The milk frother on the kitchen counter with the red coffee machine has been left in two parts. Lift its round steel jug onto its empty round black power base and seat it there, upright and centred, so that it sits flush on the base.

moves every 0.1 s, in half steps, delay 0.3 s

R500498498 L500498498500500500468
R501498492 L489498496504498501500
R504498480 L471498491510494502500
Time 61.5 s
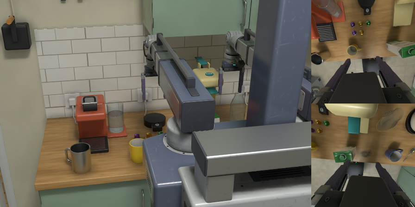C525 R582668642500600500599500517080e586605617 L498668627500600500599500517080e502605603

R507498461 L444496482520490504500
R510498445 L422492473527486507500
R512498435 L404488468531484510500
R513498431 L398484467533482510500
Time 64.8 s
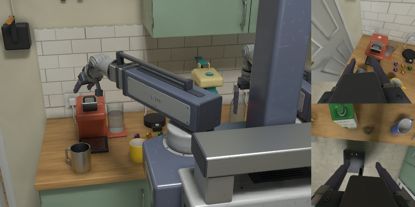C525 R590670595500600500599500517080e594606570 L425649607458567561582500557048e467606549

R500562500e500552500 L500560500e497552506
R500562500e500550500 L500558500e497550506
R502562500e500550500 L502558500e499550504
R502560500e500550500 L502554500e500550502
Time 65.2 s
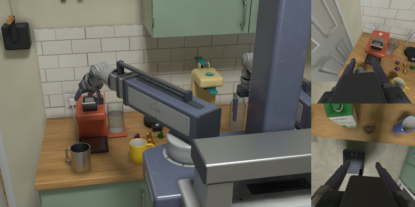C525 R590678595500600500599500517080e594614570 L425658607458568560582500557048e467614550

R502564500e500550500 L502556500e500550502
R500562500e500550500 L500556500e500550502
R500562500e500550500 L500556500e500550502
R500562500e500550500 L500554500e500550500
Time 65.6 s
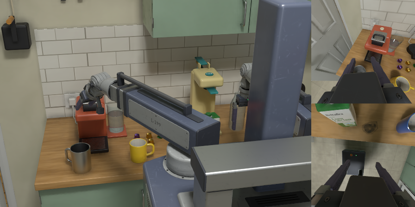C525 R590688595500600500599500517080e594624570 L425669607458568560582500557048e467624550

R500562500e500550500 L500554500e500550500
R500562500e500550498 L500554500e500550500
R502564500e500550498 L502556500e500550502
R502562500e500550498 L502554500e500550500
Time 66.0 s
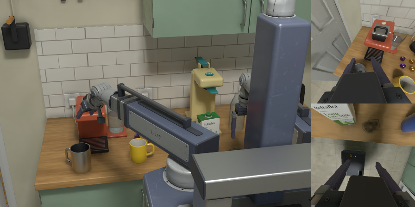C525 R590698595500600500599500517080e594634570 L425679607458569560582500557048e466634550

R502562498e500550498 L502554500e500550500
R500562498e500550498 L500554500e500550500
R500562500e500550500 L500556500e500550502
R500562500e500550500 L500554500e500550500
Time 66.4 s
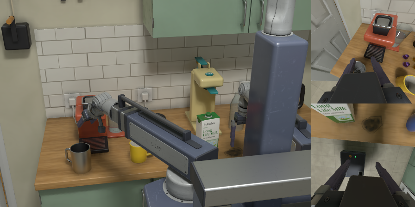C525 R590710595500600500599500517080e594647570 L425690607458568560582500557048e467647550

R500562500e500550500 L500554500e500550500
R500558500e500550500 L500550500e500550498
R500550500e500550500 L500544500e503550496
R502538500e500540500 L502532500e505540495
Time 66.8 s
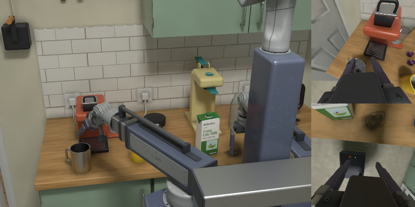C525 R590718595500600500599500517080e594654570 L425699607458568560582500557048e466654550

R502522500e500524500 L502520500e503524496
hold
R500500500
hold
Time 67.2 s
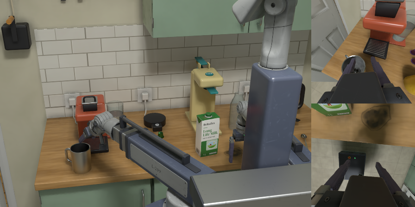C525 R590727595500600500599500517080e594665570 L425707607458567561582500557048e467665550

hold
L500500498
L502508498496500497500
L502516500491500494500
L502530502484500489500
L502538502478500486500
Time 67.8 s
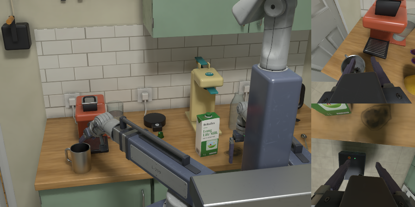C525 R590728595500600500599500517080e594665570 L425707607458567561582500557048e467665550

L502542500477500484500
L502538500477500484492
L500532498479500484500
L500526500482500487480
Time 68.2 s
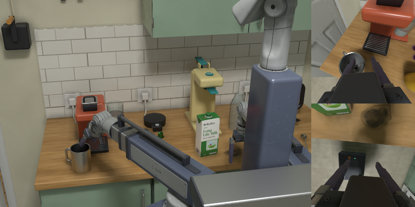C525 R590728595500600500599500517080e594665570 L425712607462575554582500557048e464665554

L500518500488500490500
L502512500491500492500
hold
L500502500498500500500
